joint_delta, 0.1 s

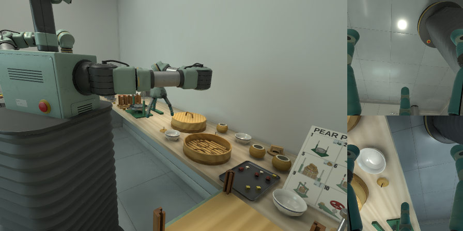R joints 93 59 -89 124 -123 113 108, 403 -276 209, 0 0 -100, -17 99 0, 142, tips 0 -82 147, 71 41 147, -71 41 147. L joints 129 60 -105 120 -105 120 -72, 376 297 351, 0 0 -100, 0 -100 0, 142, tips 0 82 147, 71 -41 147, -71 -41 147. Torso joints 415. Base. Camera -459 -608 490, 92 25 -30, 28 -96 5

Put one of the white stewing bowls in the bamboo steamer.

R501499501503500501503500 L501503500501500501499500 B522455525
